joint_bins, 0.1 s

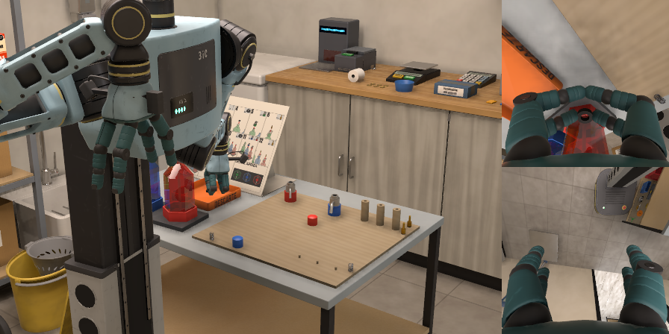R joints 108 104 -70 142 -62 115 134, 241 -340 485, 0 0 -100, 0 100 0, 112, tips 19 -66 131, 19 66 131, -19 66 131, -19 -66 131. L joints -21 -7 107 90 20 -92 23, -151 510 69, -4 -3 -100, 66 -75 0, 0, tips 19 6 109, 19 -7 108, -19 -17 108, -19 16 108. Torso joints 858. Base. Camera 880 -1137 839, -46 82 -33, 88 48 -1

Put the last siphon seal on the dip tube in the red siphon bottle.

128 128 128 128 128 128 128 255 128 128 128 128 128 128 128 128 128 128 128 128 125 128 131 139 131 116 130 0 128 128 128 128 128 128 128 128 128 128 128 128 128 128 128 128
